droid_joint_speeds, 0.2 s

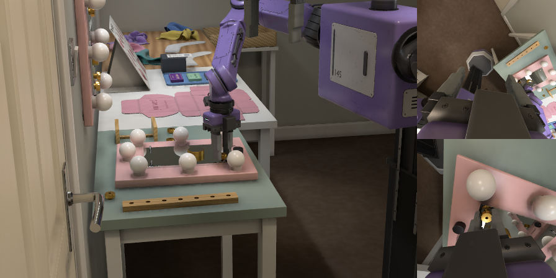R joints 119 70 36 131 -80 -74 -26, 361 -273 51, 0 0 -100, 96 27 0, 24. L joints 154 40 59 99 94 123 -146, 420 180 453, 0 0 -100, 46 -89 0, 94. Torso joints 766. Base. Camera 968 1364 662, -31 -90 -31, -94 33 -2

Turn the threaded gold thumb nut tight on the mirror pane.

[0.04, -0.01, -0.04, 0.01, 0.00, 0.02, 2.08, 1.00, 0.00, -0.01, 0.00, -0.01, 0.00, 0.01, -0.01, 0.00, -0.002, 0.000, 0.000, 0.00]
